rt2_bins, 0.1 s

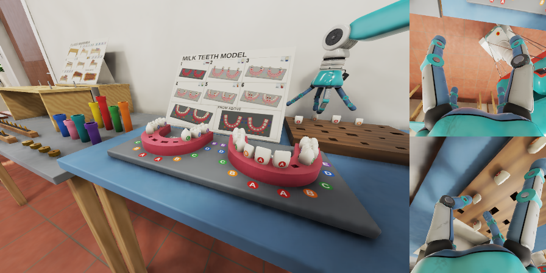R 399 -642 873, 0 0 -100, -61 79 0, 33, tips 0 -23 123, 94 0 110, 0 24 123, -96 0 109. L 391 90 1091, 0 0 -100, 0 -100 0, 126, tips 0 73 123, 73 0 123, 0 -73 123, -73 0 123. Base. Head -29 23. Camera 160 -44 975, 81 -44 -39, -48 -88 0

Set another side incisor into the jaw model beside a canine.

0 128 128 129 128 128 128 190 128 128 128 128 128 128 128 128 128 128 128 128 128 128 128 128 128 128 0 128 128 128 128 128 128 128 128 128 128 128 128 128 128 128 128 128
